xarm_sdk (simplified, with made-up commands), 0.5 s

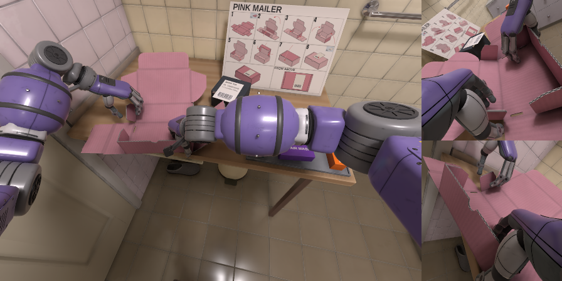R 485 143 833, 5 4 -100, 76 64 7, 71, tips 15 4 124, 21 92 125, 4 87 124, -13 82 121. L 557 334 880, 5 2 -100, -45 89 0, 40, tips 15 -19 124, 21 -74 125, 4 -74 126, -12 -74 122. Base. Head 7 53. Camera 165 9 1285, 60 7 -79, 12 -99 0
right.set_servo_cartesian([484.7, 142.9, 833.2, 176.2, 0.2, 130.2])
right.set_gripper_position(625)
right.move_thumb(15.5, 4.0, 124.2)
right.move_index(20.8, 91.7, 125.1)
right.move_middle(4.0, 87.3, 123.8)
right.move_ring(-12.6, 81.9, 121.3)
left.set_servo_cartesian([556.9, 334.1, 880.1, -179.8, 3.3, -153.1])
left.set_gripper_position(355)
left.move_thumb(15.0, -18.5, 124.2)
left.move_index(21.3, -73.7, 125.3)
left.move_middle(4.3, -73.7, 125.5)
left.move_ring(-12.3, -74.4, 121.7)
base.move(0.0, 0.0, 0.0)
head.move(7.0, 52.6)

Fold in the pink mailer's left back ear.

right.set_servo_cartesian([482.1, 139.5, 821.8, 178.3, 0.2, 130.1])
right.set_gripper_position(594)
right.move_thumb(15.3, 5.3, 124.4)
right.move_index(20.8, 86.8, 125.2)
right.move_middle(4.1, 86.4, 125.1)
right.move_ring(-12.6, 82.3, 121.2)
left.set_servo_cartesian([559.4, 332.3, 858.7, -179.9, 3.9, -161.0])
left.set_gripper_position(212)
left.move_thumb(15.0, -26.0, 124.3)
left.move_index(21.3, -64.0, 125.4)
left.move_middle(4.3, -63.5, 125.5)
left.move_ring(-12.3, -64.7, 121.7)
